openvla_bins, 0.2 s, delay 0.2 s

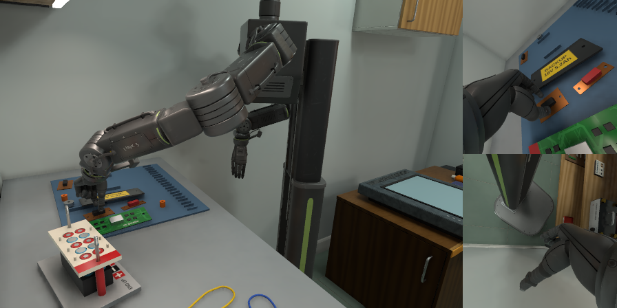R 47 58 1386, -1 57 82, -8 82 -57, 81, tips 13 -10 103, 18 89 104, 3 90 105, -11 90 102, -24 88 86. L -349 133 818, -4 95 31, 67 25 -70, 12, tips 13 -22 104, 13 -56 106, 5 -37 62, -8 -33 56, -18 -33 50. Base. Camera 1285, 3 -95 -31

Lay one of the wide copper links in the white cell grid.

128 128 128 128 128 128 255 128 128 128 128 128 128 128 128 128 128 128 128 128 128 128 128 128 128 128 128 128 36 128 128 128 128 128 128 128 128 128 128 128 128 128 128 128 128 128 128
